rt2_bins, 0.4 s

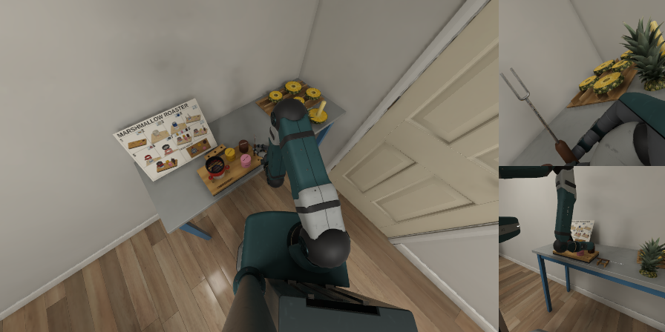R 537 197 972, 52 80 -31, 84 -55 0, 1, tips 15 36 124, 16 57 126, 7 45 62. Base. Camera 6 180 1722, 48 5 -87, 10 -100 0

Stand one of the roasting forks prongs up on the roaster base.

0 128 128 126 127 127 128 254 128 128 128 128 128 128 128 128 128 128 128 128
